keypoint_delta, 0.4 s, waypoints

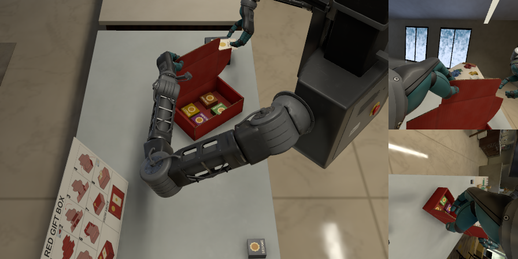R 164 1169 1445, -67 74 -10, 42 26 -87, 33, tips 15 23 124, 21 71 125, 4 71 125, -12 72 122. L -47 1118 1256, 43 57 70, 55 44 -70, 0, tips 17 -39 123, 21 -52 126, 5 -49 124, -13 -46 120. Base. Camera 1416, 1 77 64, 100 -1 0

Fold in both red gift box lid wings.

R501500500t500500500i500500500m500499499r500500500 L532545462459461550467446540t501469484i497525487m500507496r501501500 B500500500
